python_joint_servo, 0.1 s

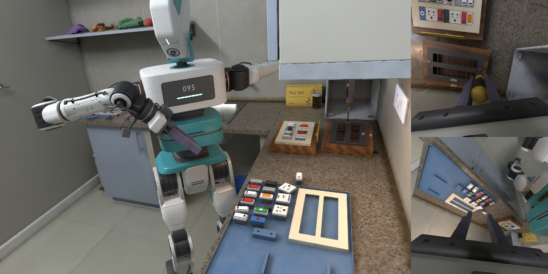R joints 98 52 -83 110 122 -65 -33, 421 -59 284, 0 67 -75, -100 0 0, 46. L joints 86 109 -71 35 80 -100 -8, 34 830 183, 1 -1 -100, -91 41 -1, 29. Torso joints 380. Base. Camera 1238 -209 666, -90 21 -39, 27 96 -11
right.servo_j([1.711, 0.908, -1.441, 1.919, 2.122, -1.141, -0.584])
right.gripper.move(0.046)
left.servo_j([1.492, 1.897, -1.246, 0.616, 1.390, -1.738, -0.144])
left.gripper.move(0.029)
torso.move(0.380)
base.move(0.000, 0.000, 0.000)

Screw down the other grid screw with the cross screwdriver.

right.servo_j([1.711, 0.909, -1.441, 1.920, 2.122, -1.140, -0.585])
left.servo_j([1.515, 1.897, -1.251, 0.621, 1.375, -1.741, 0.360])
left.gripper.move(0.000)
